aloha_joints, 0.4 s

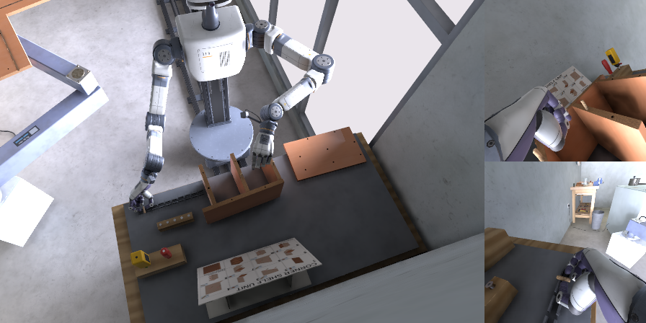R joints 30 22 1 88 -13 -78 93, 678 -461 27, 64 5 -77, 8 -100 0, 7, tips 17 31 106, 18 63 108, 6 43 74, -10 41 66, -22 39 60. L joints 95 36 -91 99 40 -39 66, 683 27 230, 46 -32 -83, -77 33 -55, 0, tips 21 -44 80, 17 -48 125, 6 -44 74, -10 -40 66, -22 -39 60. Torso joints 654. Base. Camera 1191 -153 1412, -41 11 -90, 25 97 0
[1.666, 0.635, -1.580, 1.721, 0.690, -0.687, 1.153, 0.00, 0.021, -0.044, 0.080, 0.017, -0.048, 0.125, 0.006, -0.044, 0.074, -0.010, -0.040, 0.066, -0.022, -0.039, 0.060, 0.522, 0.383, 0.012, 1.540, -0.224, -1.359, 1.616, 0.07, 0.017, 0.031, 0.106, 0.018, 0.063, 0.108, 0.006, 0.043, 0.074, -0.010, 0.041, 0.066, -0.022, 0.039, 0.060, 0.654, 0.000, 0.000, 0.000]

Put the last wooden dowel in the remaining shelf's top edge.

[1.666, 0.633, -1.581, 1.719, 0.691, -0.687, 1.152, 0.00, 0.021, -0.045, 0.080, 0.017, -0.048, 0.125, 0.006, -0.044, 0.074, -0.010, -0.041, 0.067, -0.022, -0.039, 0.060, 0.521, 0.382, 0.012, 1.538, -0.225, -1.355, 1.618, 0.00, 0.017, 0.036, 0.107, 0.018, 0.056, 0.108, 0.006, 0.043, 0.074, -0.010, 0.041, 0.066, -0.021, 0.039, 0.059, 0.654, 0.000, 0.000, 0.000]
